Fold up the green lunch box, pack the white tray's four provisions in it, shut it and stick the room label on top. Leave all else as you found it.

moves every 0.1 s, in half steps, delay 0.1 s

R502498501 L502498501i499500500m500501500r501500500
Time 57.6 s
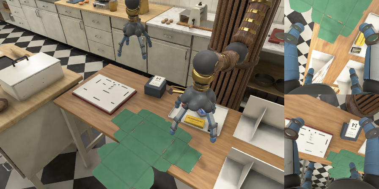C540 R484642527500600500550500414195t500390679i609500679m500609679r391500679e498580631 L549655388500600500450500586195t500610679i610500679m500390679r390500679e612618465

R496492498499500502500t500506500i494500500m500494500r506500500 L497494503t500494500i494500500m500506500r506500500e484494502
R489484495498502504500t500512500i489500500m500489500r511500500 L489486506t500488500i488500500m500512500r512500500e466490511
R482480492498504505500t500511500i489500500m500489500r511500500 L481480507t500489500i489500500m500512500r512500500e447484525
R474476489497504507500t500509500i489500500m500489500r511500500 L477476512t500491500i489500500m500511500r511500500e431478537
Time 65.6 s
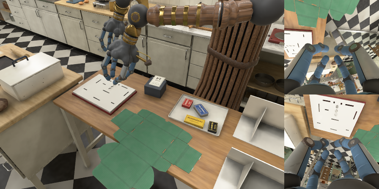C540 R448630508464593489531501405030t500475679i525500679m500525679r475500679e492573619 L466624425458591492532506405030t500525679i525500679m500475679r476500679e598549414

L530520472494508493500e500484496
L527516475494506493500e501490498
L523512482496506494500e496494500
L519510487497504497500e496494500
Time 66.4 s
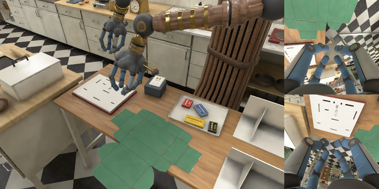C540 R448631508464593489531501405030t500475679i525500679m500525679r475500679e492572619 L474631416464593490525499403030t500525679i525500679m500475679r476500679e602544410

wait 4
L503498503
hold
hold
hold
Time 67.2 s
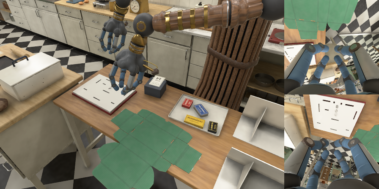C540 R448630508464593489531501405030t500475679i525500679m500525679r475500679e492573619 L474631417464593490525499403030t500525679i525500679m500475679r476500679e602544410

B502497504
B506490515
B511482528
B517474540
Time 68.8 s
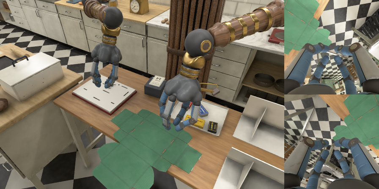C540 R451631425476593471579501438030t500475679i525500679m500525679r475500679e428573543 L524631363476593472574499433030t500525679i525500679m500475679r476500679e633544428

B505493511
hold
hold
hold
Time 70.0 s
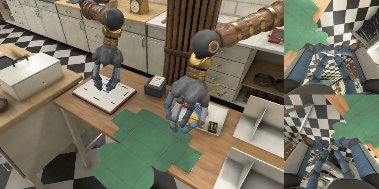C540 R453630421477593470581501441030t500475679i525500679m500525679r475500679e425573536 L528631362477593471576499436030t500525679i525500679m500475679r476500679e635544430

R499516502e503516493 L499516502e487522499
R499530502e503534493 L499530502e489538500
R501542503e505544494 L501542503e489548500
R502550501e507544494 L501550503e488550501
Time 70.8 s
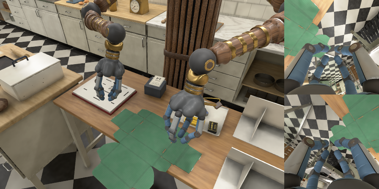C540 R454646421477593470581501441030t500475679i525500679m500525679r475500679e425586536 L528646361477593471576499436030t500525679i525500679m500475679r476500679e635558430

R501540503e503542493 L501540503e489546500
R501542503e504542495 L499542502e489548500
R501540503e504540495 L501540503e489546500
R499536502e502538495 L501534503e489542500
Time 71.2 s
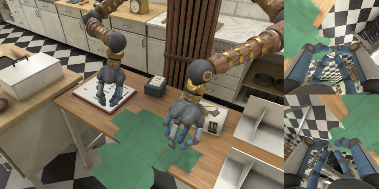C540 R454656421477593471581501441030t500475679i525500679m500525679r475500679e425596536 L528656361477593471576499435030t500525679i525500679m500475679r476500679e635567430

R501532503e503538493 L500532504e490540498
R501524503e501534492 L500524504e492536499
R501512503 L501510503e492522499
hold
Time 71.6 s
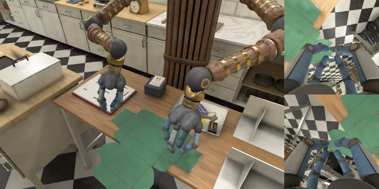C540 R454662421477593470581501441030t500475679i525500679m500525679r475500679e425604536 L528663362477593471576499436030t500525679i525500679m500475679r476500679e635575430

hold
hold
hold
R498518504 L499520502
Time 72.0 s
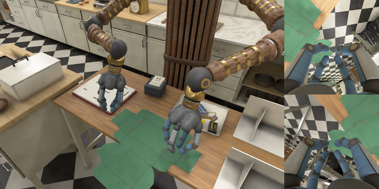C540 R454662421477593470581501441030t500475679i525500679m500525679r475500679e425605536 L528662362477593471576499436030t500525679i525500679m500475679r476500679e635576430

R498540505 L498542504
R498564510 L498564505500502500500
R497580512500502500500e515534511 L498578505e476546509
R494588513e517534512 L497588507e472548509
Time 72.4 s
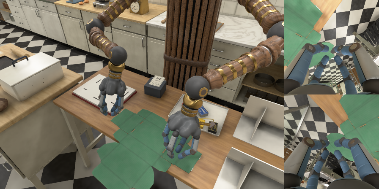C540 R453673422477593471581501441030t500475679i525500679m500525679r475500679e426609538 L527673362477593471576499435030t500525679i525500679m500475679r476500679e633581431

R494590513e518536513 L497590507e470552513
R496592514499502502500e523538512 L499592508497502501500e468556516
R496590514e525538509 L499590508e466554518
R497580512e522532505 L499580506e465546515
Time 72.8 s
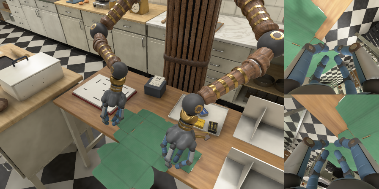C540 R452694424476593471580502440030t500475679i525500679m500525679r475500679e430617541 L526694363476593471575499434030t500525679i525500679m500475679r476500679e629592434

R498566510498502499500e519526502 L500566504
R499550506 L500548504500502500500
R500536504 L500536504
R503526503 L501526503
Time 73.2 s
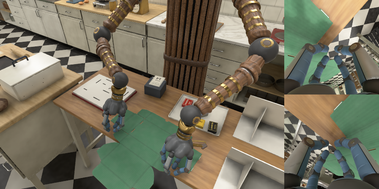C540 R451708425476593471579501439030t500475679i525500679m500525679r475500679e434623543 L526708363476593472574499433030t500525679i525500679m500475679r476500679e624600437

R501520503 L501520503
R501512503 L501510503
L501506503
Ri504500502 Li505500502
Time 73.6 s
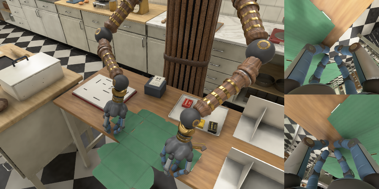C540 R451711426476593471579501439030t500475679i521500677m500525679r475500679e435625543 L526711363476593472575499433030t500525679i521500677m500475679r476500679e622602438

Ri505500503
R500502500i506500503 Li506500503m501500500
R504500500 L497500507i507499503
R509498500i507500503 L492496512i508499504
R515496496i508501504 L488496517
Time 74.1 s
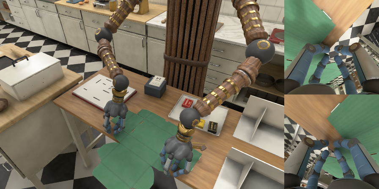C540 R451711425476593471579501439030t500475679i522499677m500525679r475500679e435625543 L526711364476593472574499433030t500525679i522501677m500476679r476500679e622602438

R517498492 L488498517i508498504
R514500493498500499500i508502504 L491502516501500503500
R511502496 L493504510i508498503
R507504499497498497500 L497504507503500503500
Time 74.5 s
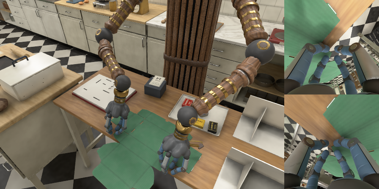C540 R454710424476593471579501439030t500475679i523497678m500525679r475500679e436625541 L523711366475593472575499433030t500525679i523502678m500476679r476500679e622602438

R507506499496498494500i508505503 L495506506503502503500i509496504
R504504500496500494500i509507504 L497504507504502506500i509494504
R504504500494500493500 L498504505506502507500
R503504499493498492500i511508504 L498504504507502508500i510492504
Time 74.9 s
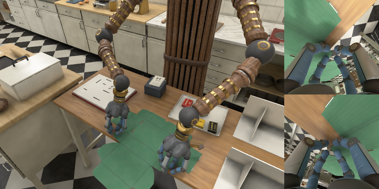C540 R454711424480593469579497439030t500475679i522495678m500525679r475500679e436625543 L523711366473593474574503433030t500525679i522504678m500476679r476500679e622603438

R502504501492498490500i511509505 L498504504510502511500i511491505
R502504501489498486500i512510505 L498506504511502514500
R502504501487498485500i512511505 L498506504511502514500i512490505
R502506501487498485500i513511505 L498506504513500515500
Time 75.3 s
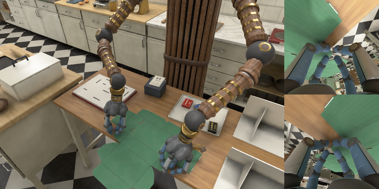C540 R454711424488592463580487441030t500475679i522495677m500525679r475500679e435627548 L524711366466592481572513432030t500525679i522503678m500476679r476500679e624605439

R502506501488498483500i513512505 L498506504513500515500i513489505e491518509
R502504501488498483500i514513506 L498506505513502515500i514488505
R504502500488500483500i514514506e497510525 L498504505515502516500i514488506
R507502499488500483500i514514506 L495502506513500515500i515487506
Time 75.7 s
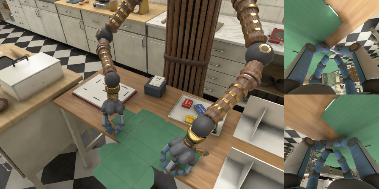C540 R453710424498590456578474443029t500476678i523496678m500525679r475500679e434630556 L524711366457590490570526433030t500525679i522503677m500475679r476500679e624608441

R507500499489498486500i514515506 L494498508511500514500
R507498499491500487500i515516506 L493498510512500512500i515486505
R510496498491500485500t500498501i514517505 L493496510512500512500
R510492498491500487500t500499500 L493492510510500511500i514485505
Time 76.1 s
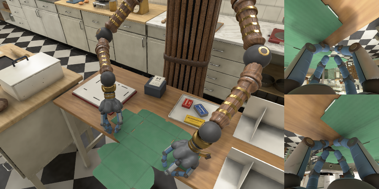C540 R453710424505587451576465445029t500476679i524496679m500525679r475500679e433631561 L524710365451587496568535435030t500525679i524503679m500476679r476500679e624611442

R512488499491500487500i513519504 L492490512511500509500i512483504
R514486498 L490488513509500509500
R513486495494500493500i509520502 L487486514i508481502
R516486494i508521501 L486486516505498504500i507480502
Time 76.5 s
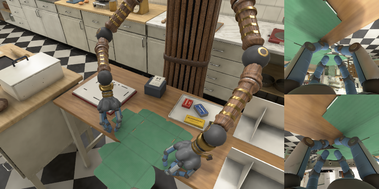C540 R452708425511584447574458447030t500475679i529496681m500525679r475500679e432632565 L525708365446584501565543438030t500525679i529505681m500476679r476500679e623611442

R517484492i507522501 L485486518i506480502
R518482490497502497500i506522501 L484484517i505479502
R521482488 L481482518503500503500i505478501e491492496
R527478484i508520502 L474476523i506477501
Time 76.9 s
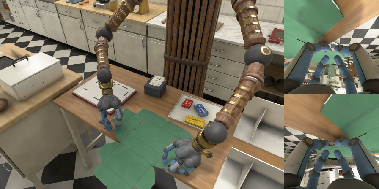C540 R453704424512584447573456447030t500475679i525501678m500525679r475500679e432632565 L524704366446584502566543438030t500525679i525503679m500475679r476500679e624611442

R532474477 L467472529
R535476470i513515505 L460476535501500503500
R537480471501500503500i515506506 L461482533498500499500i514494506
R539484472502500505500i514500507 L461486533496500498500i514499507
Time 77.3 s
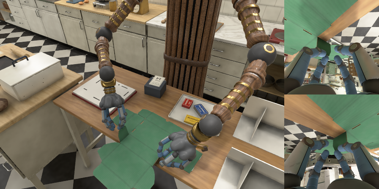C540 R459698419512583446572455447030t500475679i523521676m500525679r475500679e432630561 L518698371445584502565544438031t500525679i522482676m501474679r476500679e627608441

R543488469502500505500i509495504 L461490537496500498500i510504505e489492495
R547500469i503494502e516490446 L460498541i504505502
R549514465i499493500 L457512542498500499500i500506500
R544532465i497493499 L458534540i497505499
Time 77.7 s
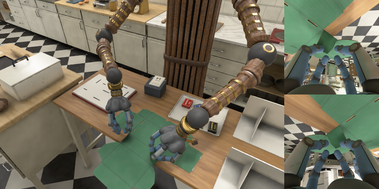C540 R468698412510585448574458447030t500475679i535514682m500525679r475500679e435629551 L509698378446584500566542437030t500525679i534487682m500475679r476500679e626606440

R537546471i495494498 L463548534i496505498
R526548481i494494498 L476550524i495505498
R515538491i495495498 L486538516i495505498
R500502504500500504500i495495498 L501500503496500498500i496502499e490494498
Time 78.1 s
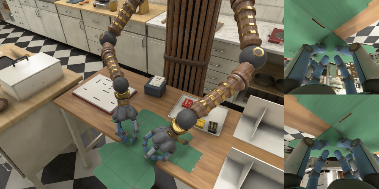C540 R476707406510585448574458447030t500475679i529507680m500525679r475500679e441631543 L502708384447585500566542437030t500525679i528493680m500475679r476500679e619612442

R487466514503500508500i497494499 L513466495494500495500t500501501i498503500
R475440522506500511500i498494500 L526438481491500491500i499504500
R467428534509500515500i499494500e461460498 L538426473488500488500i499505500
R466432551512500517500i500498500 L555430476484500486500i500504500
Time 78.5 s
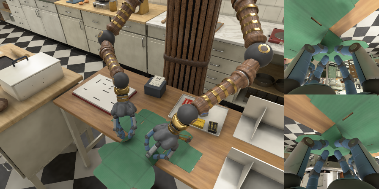C540 R472699409504587450576465446030t500475679i524500679m500525679r475500679e439629544 L506700381451587495568535435030t500525679i525497679m500475679r476500679e623607440

R471444568514502517500i500501500 L570444486483500484500e552448482
R500468583512502517500 L581466515487498485500e566460490
R529488592513502515500 L586486543490498489500e576476501
R544498597512502512500 L589498560490498489500
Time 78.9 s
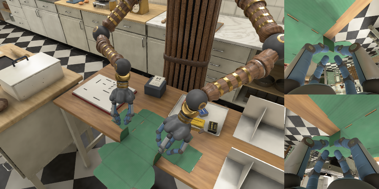C540 R468690425493590458579479442030t500475679i524500679m500525679r475500679e431624549 L522690381461591485572520433030t500525679i525500679m500475679r476500679e637596436

R546498597512502512500 L588500562491498487500
R543500598511502514500e499506517 L587500561491500487500
R542502598513502515500 L586502558492500488500
R539512594514502513500 L584512557491498487500
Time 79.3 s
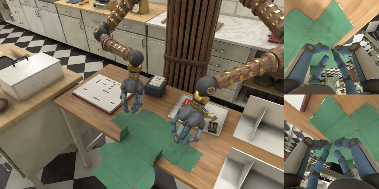C540 R477689446483592464580491440030t500475679i524500679m500525679r475500679e430627557 L542690393469592476573508433030t500525679i525500679m500475679r476500679e656593440

R538526587512502512500 L575526553491498487500e544502520
R525548562509502509500 L553548537495498491500
R512568536 L529568518
R503566517 L512566508
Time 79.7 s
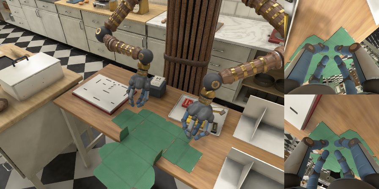C540 R484697462476592470579501439030t500475679i524500679m500525679r475500679e431630561 L556697402475592471575499434030t500525679i525500679m500475679r476500679e668594446

R499548506 L504548502
R500524504 L501524503
R500506504
hold
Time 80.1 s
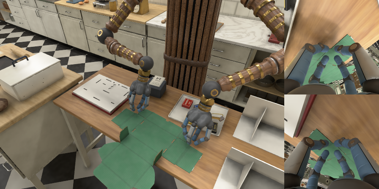C540 R484706463476593471579502439030t500475679i524500679m500525679r475500679e434633563 L557707402476593471575499434030t500525679i525500679m500475679r476500679e667601448

hold
hold
hold
R497500501 L497498501
L497498501
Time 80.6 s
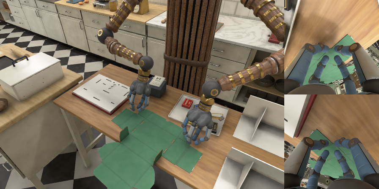C540 R484706463476593471579502439030t500475679i524500679m500525679r475500679e434633563 L557707403476593471575499434030t500525679i525500679m500475679r476500679e667601448

hold
hold
R501508503 L503508503
R501518503500498500500 L505518504
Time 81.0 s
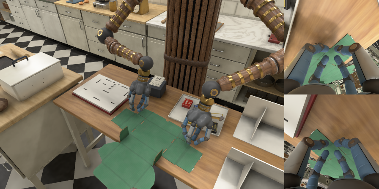C540 R483706463476593471579501439030t500475679i524500679m500525679r475500679e434633563 L557707402476593471575499434030t500525679i525500679m500475679r476500679e667601448

R502520501 L505518504
R500516500 L502514505500498500500
R506508496 L496508509
R512502492498498499500i501500500 L490502513
